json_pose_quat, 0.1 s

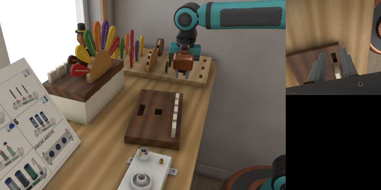R 536 -52 108, 0 -2 -100, -99 -14 0, 28. Base. Camera 395 855 554, 27 -82 -51, -95 -33 3
{"arm": {"position": [0.536, -0.052, 0.108], "rotation": [0.007, 0.756, -0.654, 0.006], "gripper": 0.028}, "base": [0.000, 0.000, 0.000]}

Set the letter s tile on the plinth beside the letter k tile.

{"arm": {"position": [0.540, -0.129, 0.105], "rotation": [0.022, 0.747, -0.664, 0.022]}}
